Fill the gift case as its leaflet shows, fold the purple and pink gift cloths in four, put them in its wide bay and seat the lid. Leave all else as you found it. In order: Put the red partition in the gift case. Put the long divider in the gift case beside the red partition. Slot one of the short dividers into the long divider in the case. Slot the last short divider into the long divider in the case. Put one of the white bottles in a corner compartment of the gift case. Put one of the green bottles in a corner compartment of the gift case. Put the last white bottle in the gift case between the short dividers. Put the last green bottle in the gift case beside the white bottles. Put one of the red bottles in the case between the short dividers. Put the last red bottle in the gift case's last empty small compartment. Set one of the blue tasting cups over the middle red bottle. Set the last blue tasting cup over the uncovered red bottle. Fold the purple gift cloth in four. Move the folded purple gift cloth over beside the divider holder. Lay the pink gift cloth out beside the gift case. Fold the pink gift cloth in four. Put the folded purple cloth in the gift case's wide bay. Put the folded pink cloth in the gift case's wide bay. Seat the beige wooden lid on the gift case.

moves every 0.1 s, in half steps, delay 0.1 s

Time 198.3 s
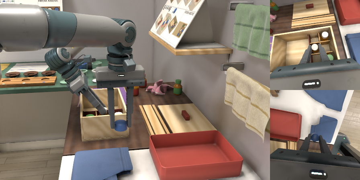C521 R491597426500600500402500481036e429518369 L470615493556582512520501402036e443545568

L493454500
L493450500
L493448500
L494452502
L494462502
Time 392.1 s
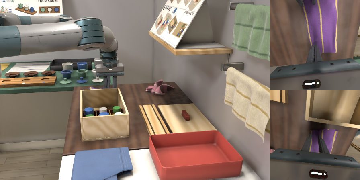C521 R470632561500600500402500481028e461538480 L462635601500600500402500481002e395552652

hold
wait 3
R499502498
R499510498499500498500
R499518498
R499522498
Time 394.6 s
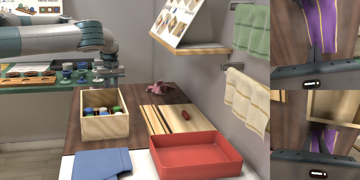C521 R471635562500600500402500480028e461540482 L462635601500600500402500480002e395552652

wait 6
R499504498500500500500
hold
R499506498
hold
hold
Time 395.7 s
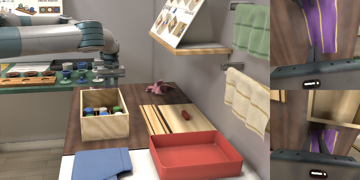C521 R471635562499600500402499480028e461541481 L462635601500600500402500481002e395552652

hold
R499506498498500501500
hold
R499506498499502503500
hold
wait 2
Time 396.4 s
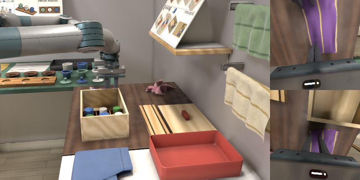C521 R471635562498600499402498481028e461541482 L462635601500600500402500480002e395552652

hold
R498504497500498500496
hold
R498506497
hold
R498506497500500500497
hold
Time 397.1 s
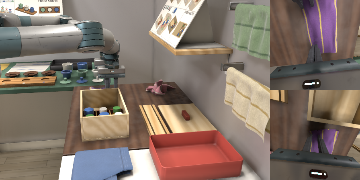C521 R471635562498600499402498480024e461541482 L462635601500600500402500480002e395552652

hold
hold
hold
hold
R499504498
hold
R499506498
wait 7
R498504497
hold
hold
R501506497
hold
hold
hold
hold
R498504497
hold
hold
R499506498
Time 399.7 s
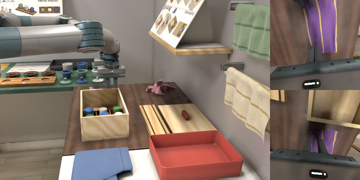C521 R471635562498600499402498480021e461541482 L462635601500600500402500481002e395552652

hold
hold
hold
hold
hold
hold
R500504496
hold
hold
R499506498
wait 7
R500504496
hold
hold
R499506498
hold
R499506498500500500496
hold
hold
R500504496
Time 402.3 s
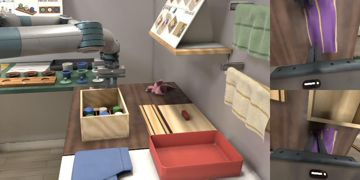C521 R471635562498600499402498480018e461541482 L462635601500600500402500481002e395552652

R500504496500500500496
R500506496
hold
hold
R501506497500500500497
hold
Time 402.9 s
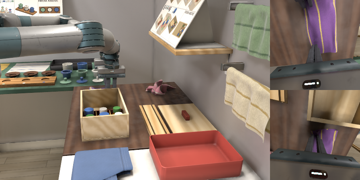C521 R471635562498600500402498480011e461541481 L462635601500600500402500480002e395552652

R501504497500500500497
hold
R501506497
hold
R501506497500500500497
hold
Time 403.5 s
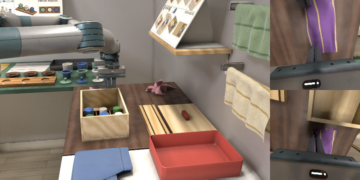C521 R471635562497600500402497480002e461541481 L462635601500600500402500480002e395552652

R498506497500500500505
hold
R498504497500500500495
hold
hold
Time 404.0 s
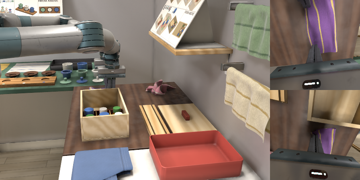C521 R471635562497600500402497481002e461541481 L462635601500600500402500480002e395552652

R498506497
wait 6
R498504497 L497502499
R498500497499500498500 L496498498
R495494496 L494492499
R492486495501500497500 L493484497
R490478495500500496500 L491474496
R487470494 L487466494
R481466493 L481462493
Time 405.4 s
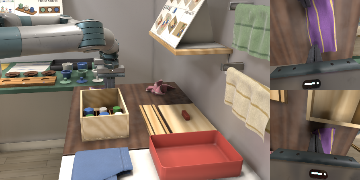C521 R470633561498600500402498481002e461540481 L461633601500600500402500481002e395551652

R477464493501500497500 L475462494
R472462494 L470462493
R469462491 L466462491
R466462491 L463460490
R463462490 L463460490
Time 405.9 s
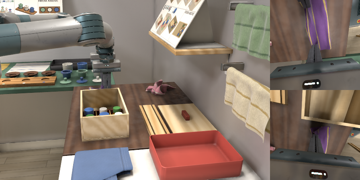C521 R466627561501600500402500480002e461534479 L457626600501600500402501481002e392548654

R463464490 L463460490
R463464490 L463460490
R463462490 L460460490
R463462490 L461460491
R463462490 L461460491
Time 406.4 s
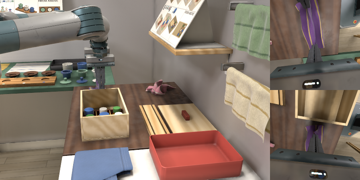C521 R459620559501600500402501481002e461528477 L450618599501600500402501481002e388545657

R463462490 L463460490
R466462491 L463460490e485480507
R469462491 L466460491e485476507
R475460494 L471458492
R482460495 L480458494
